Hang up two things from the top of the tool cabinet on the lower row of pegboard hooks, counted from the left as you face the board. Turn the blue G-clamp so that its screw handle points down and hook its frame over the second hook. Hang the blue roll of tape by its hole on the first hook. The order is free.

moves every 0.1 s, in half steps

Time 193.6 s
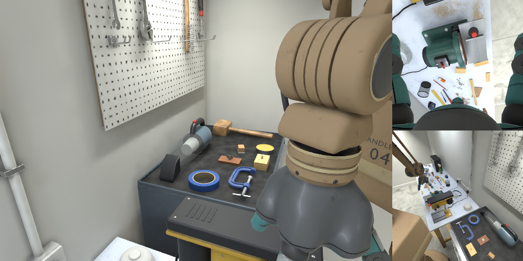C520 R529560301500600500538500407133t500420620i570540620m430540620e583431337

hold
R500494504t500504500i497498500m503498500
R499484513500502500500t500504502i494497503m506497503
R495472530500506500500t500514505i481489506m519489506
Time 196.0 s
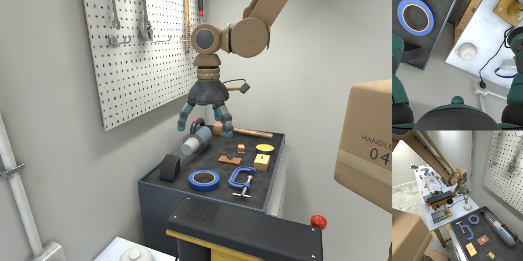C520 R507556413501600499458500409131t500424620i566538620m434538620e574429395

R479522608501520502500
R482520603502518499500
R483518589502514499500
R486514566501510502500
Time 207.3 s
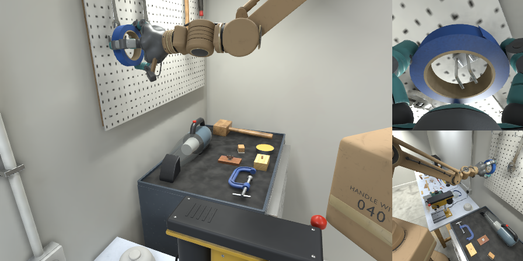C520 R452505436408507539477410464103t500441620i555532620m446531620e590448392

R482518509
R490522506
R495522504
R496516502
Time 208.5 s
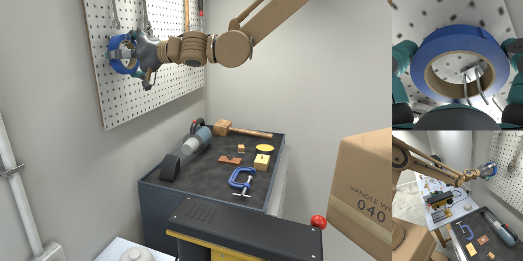C520 R449510438408507539478410464105t500440619i556532620m444532620e585453394

Rt500499500
Rt500499500i501500500m499500500
R500500500t500497500i502501500m498501500
Rt500491500i506503500m494503500
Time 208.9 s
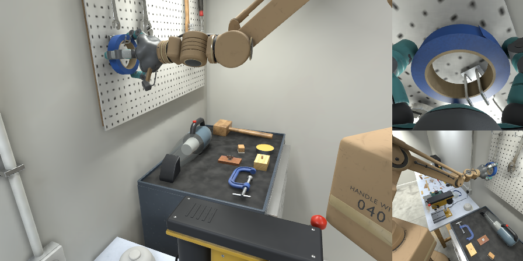C520 R449511438408507539478410464108t500439619i557533620m443533620e585453394

Rt500488500i509505500m491505500
Rt500487500i510506500m490506500
Rt500490500
Ri503502500
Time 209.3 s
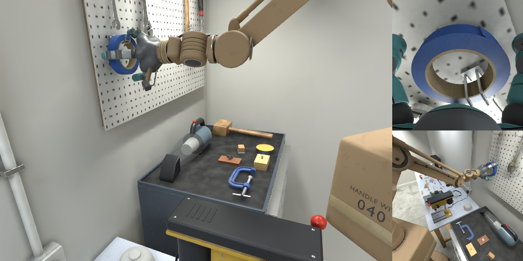C520 R449511438408507539477410464133t500425620i568539620m433539620e585453394

Ri499500500m501500500
hold
hold
R509500496
R519500492
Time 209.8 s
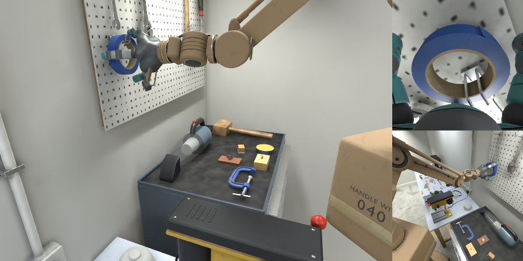C520 R449511438408507539477410464133t500422620i567539620m433538620e586452394

R535498486
R549500482
R561508479499504498500
R564516482495506493500
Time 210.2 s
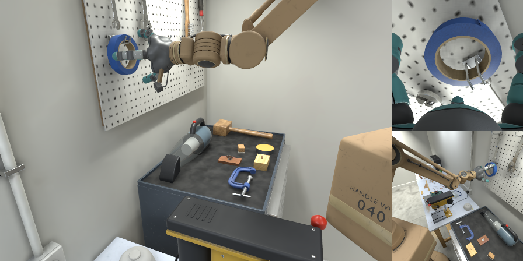C520 R459512434409508540477410464133t500422620i567539620m433538620e591448392

R563530491491510489500
R561544501489514483500
R556556510486516476500
R553560513482516473500
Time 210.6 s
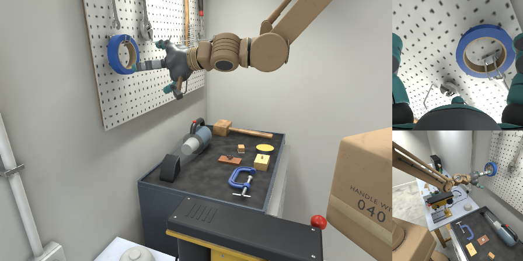C520 R472521434414522547463411474133t500422620i567539620m433538620e596444390

R551560514482514471500
R551560514481512469500
R551560514479510470500
R551558514479508470500
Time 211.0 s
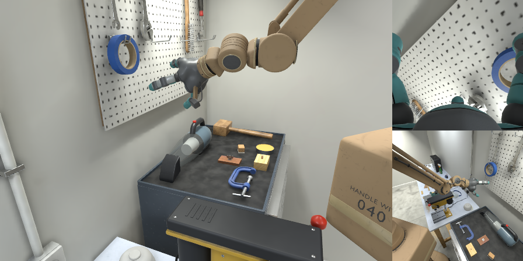C520 R483534437426546549443418490133t500422620i567539620m433538620e598443390

R549558514479508470500
R549558514477508470500
R549558514477506470500
R552560516477506470500
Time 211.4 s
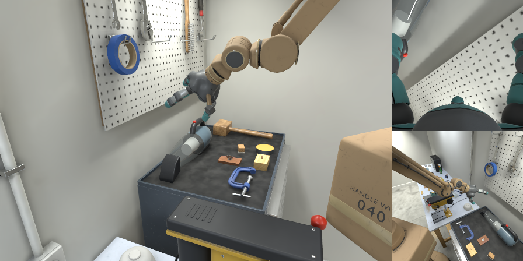C520 R494547440440568543427432506133t500422620i567539620m433538620e599443393

R552560516475506471500
R552560516473508472500
R552562516473508472500
R553564517476508473500
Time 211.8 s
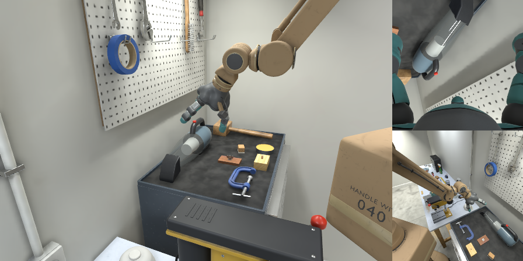C520 R505560443458585532416451521133t500422620i567539620m433538620e596446398

R554564517476508473500
R554562517474510474500
R554564517474512474500
R555564518476512473500
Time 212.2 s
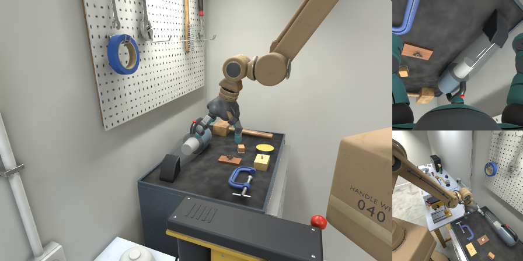C520 R517574446476596517410472534133t500422620i567539620m433538620e592451405

R555566518478514472500
R553566517478514472500
R547568515481514475500
R539570512487512479500
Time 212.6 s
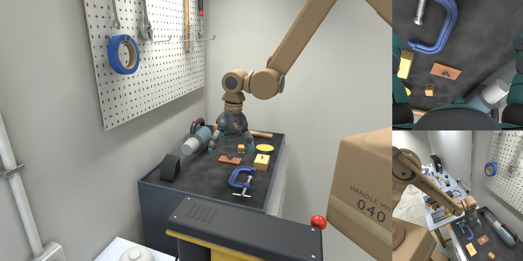C520 R528589449496600503411495545133t500422620i567539620m433538620e586460414

R528566510491508484500
R518558506494506490500
R508542503
R503528501
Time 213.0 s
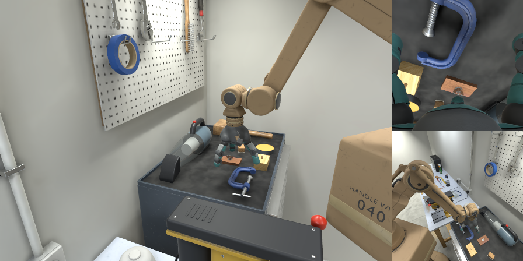C520 R532601451504600498413504549133t500422620i567539620m433538620e581470419

R500514500
hold
hold
hold
hold
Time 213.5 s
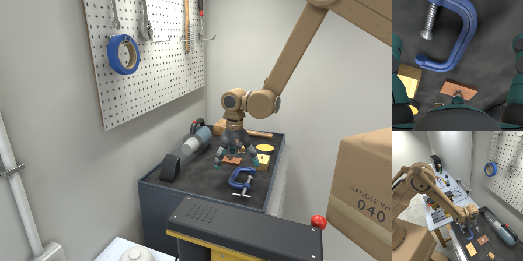C520 R532603451504600498413504549133t500422620i567539620m433538620e580472420

R502508499
R501520497
R503536497
R503546497
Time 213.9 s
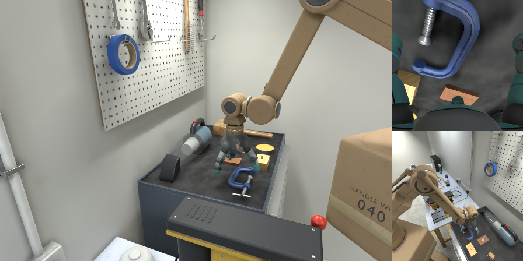C520 R533609450504600498413504549133t500422620i567539620m433538620e578475421

R501550497
R500546500
R500538500
R502528499
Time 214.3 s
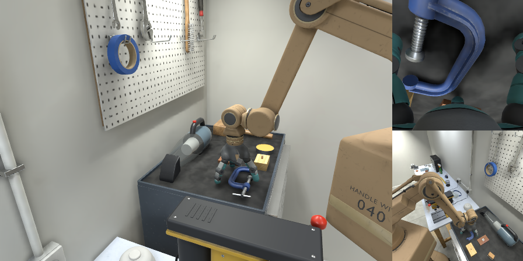C520 R533618450504600498413504549133t500422620i567539620m433538620e575483423

R502516499
R500508500
R500504500
hold
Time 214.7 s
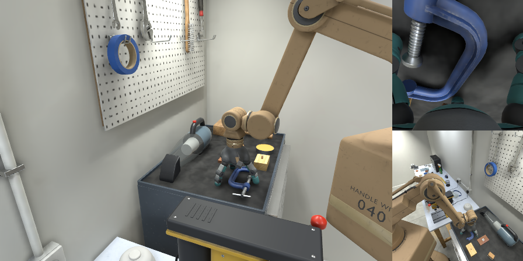C520 R533619450503600498413504549133t500422620i567539620m433539620e574485424

hold
Rt500502500i498499500m501499500
Rt500505500i495497500m504498500
Rt500508500i493496500m507496500
Rt500510499i490494500m510494500
Rt500511500i488493501m511493501
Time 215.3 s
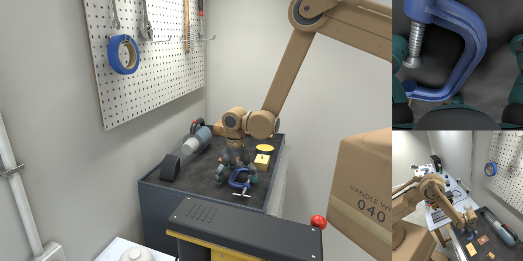C520 R533619450503600498413503549122t500431619i563536619m437536619e574485424

Rt500498500i488493501m512493501
Ri488493501m512493501
Ri488493501m512493501
Ri488493501m512493501
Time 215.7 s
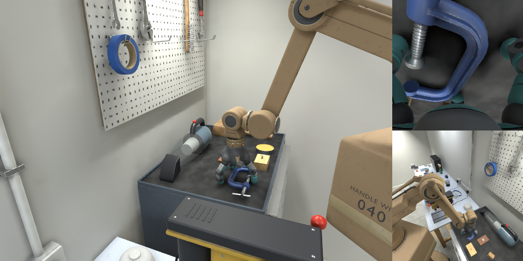C520 R533619450503600499413503549112t500428620i555532619m445532619e574485423

Ri488493501m512493501
Ri489493500m501500500
Ri489494500
Ri489494500
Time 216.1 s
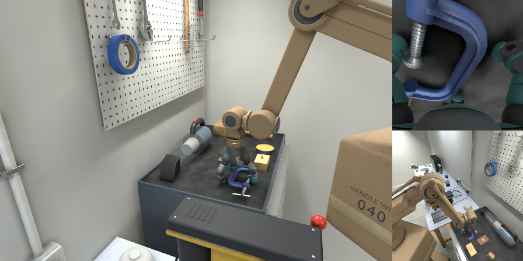C520 R533619450502600499413503549105t500427620i547527619m447531619e574485423

Ri489494500
Ri489494500
Ri490494500
Ri490494500
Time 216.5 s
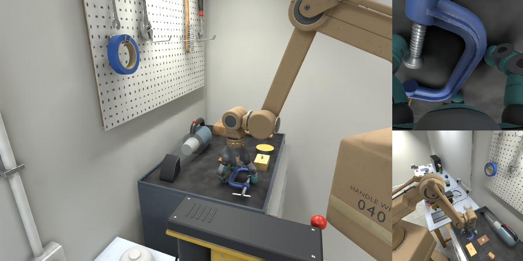C520 R533619450503600498413503549099t500427620i539523619m446531619e574485423

Rt500504501i497498500m506496501
Rt500514502i488493496m518489499
Rt500526501i477487488m531482493
Rt500532498i471483480m538478486
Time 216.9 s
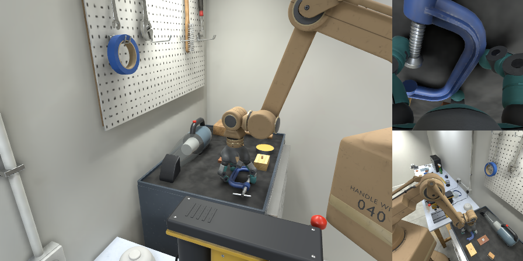C520 R533619450503600499413503549085t500432620i532519618m454527619e574485423

Ri474485483m533481487
Rt500533498i480488487m527484490
Rt500534499i485490490m518489494
Ri487490491m511492497
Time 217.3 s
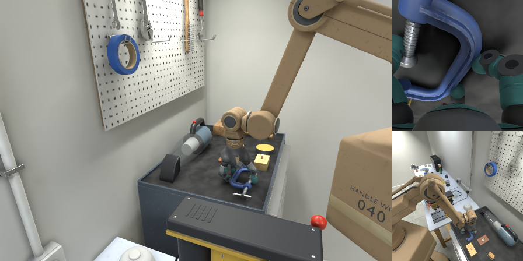C520 R533619450504600499413504549073t500428619i526515615m466519616e574485423

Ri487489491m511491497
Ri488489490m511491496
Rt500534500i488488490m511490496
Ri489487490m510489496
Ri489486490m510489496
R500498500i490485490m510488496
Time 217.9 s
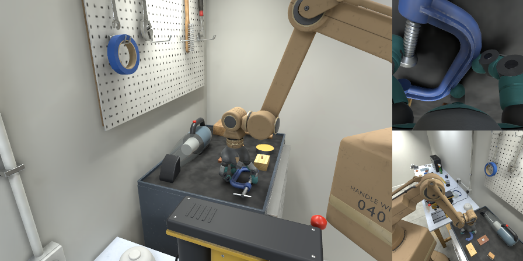C520 R533619450504600499413504549073t500428619i526515616m466519617e574485423

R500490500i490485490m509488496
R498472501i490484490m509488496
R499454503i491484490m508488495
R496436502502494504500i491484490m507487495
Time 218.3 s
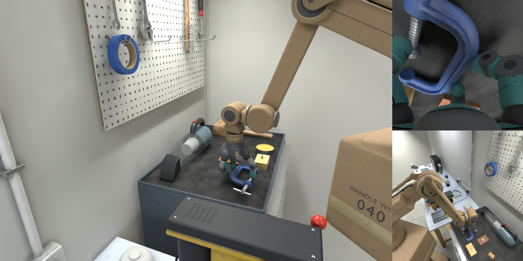C520 R532613450503600498413504549053t500445621i520512612m472516616e575481422

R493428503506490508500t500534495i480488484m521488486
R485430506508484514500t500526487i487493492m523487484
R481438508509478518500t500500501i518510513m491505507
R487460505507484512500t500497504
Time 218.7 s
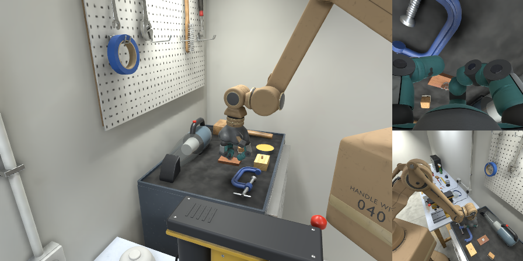C520 R529599452493600504407492537022t500469615i513508611m484509611e581468418

Ri522513514
Rt500498502
R500500500
R504502498499502498500t500497500i506503501m495503501
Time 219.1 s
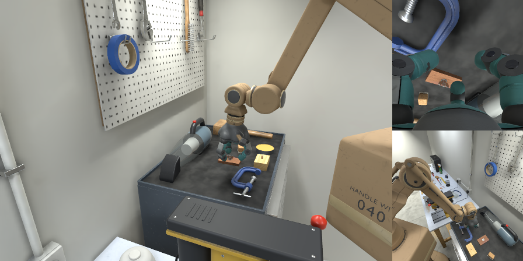C520 R529598452493600504407492536051t500463620i530517620m469518619e582467418

R508506499498506496500t500494500i507504500m493504500
R512512497496514495500t500490500i509505500m491505500
R519520494493520492500t500489500i511506500m490506500
R524524495492524490500t500488500i511507500m489506500
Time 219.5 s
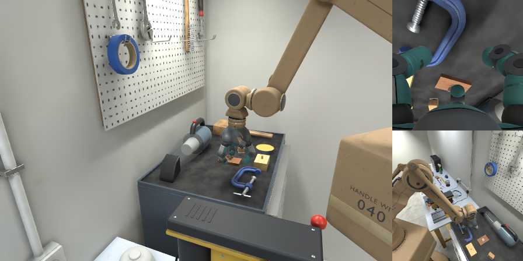C520 R532601451497600501412497547071t500453620i539523620m461523620e581469419

R524524495494524490500t500488500i512507500m489507500
R520520496494520492500t500488500i512507500m488507500
R514514497495514493500t500488500i512507500m488507500
R508506499t500488500i511507500m489507500
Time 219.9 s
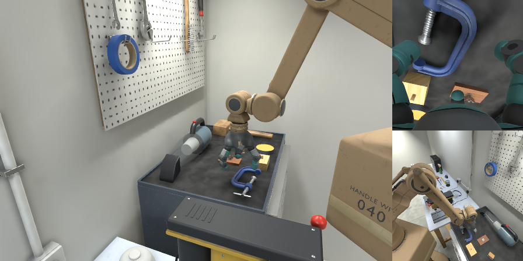C520 R536605450503600497419504558099t500440620i552530620m448530620e580472421

R504500498499502498500t500488500i511506500m489506500
Rt500488499i511506499m489506499
Rt500488499i511506499m489506499
hold
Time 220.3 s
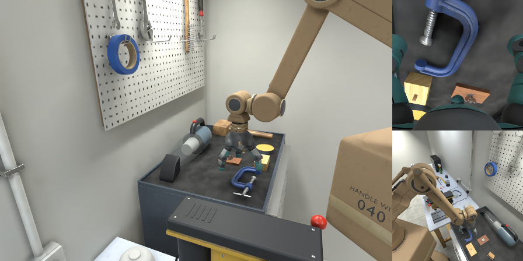C520 R536605450503600497419504558128t500425619i564537620m436537620e580472421

R500500500t500495500
hold
R500500500
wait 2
R500508500
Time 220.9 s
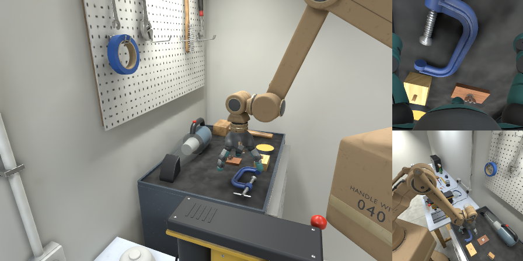C520 R536606450503600497419504558133t500422619i567539619m433539619e580472421

R500518500
R501530502
R501540502
R502544499
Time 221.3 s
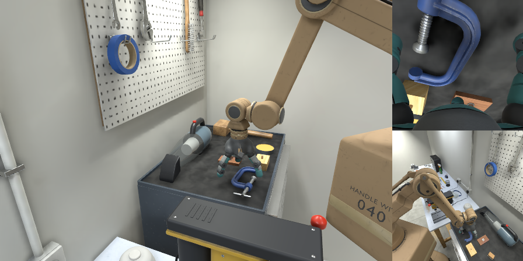C520 R536613450503600497419504558133t500422619i567539619m433539619e578478423

R500540500
R500530500
R500522500
R502514499
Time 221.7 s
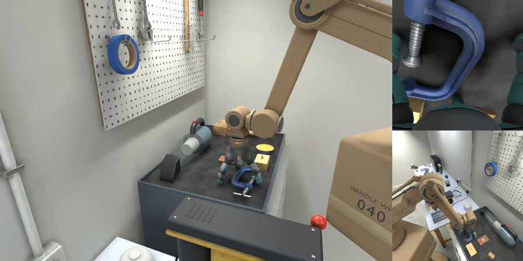C520 R536619450503600497419504558133t500422619i567539619m433539619e575484424

R500510500
R500504500
hold
Rm501500501
Ri499499500
Rt500502500i498499500m503498501
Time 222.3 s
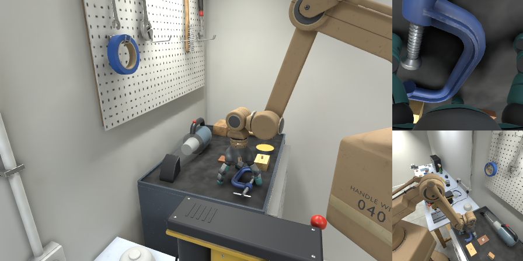C520 R536620450503600498419504558133t500422619i568539619m432539619e575485424

Rt500506500i495497500m506497500
Rt500509500i492495500m509495500
Rt500511500i489494501m511493501
Rt500511500i487493501m513493501
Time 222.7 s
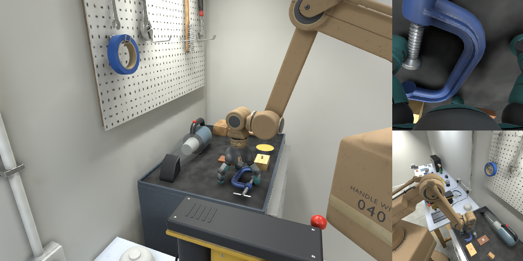C520 R536619450503600498419503558122t500431620i563536618m437537618e575484424

Rt500499500i487492501m513493501
Rt500496500i487492501m513493501
Ri487492501m513493501
Ri487493501m513492501
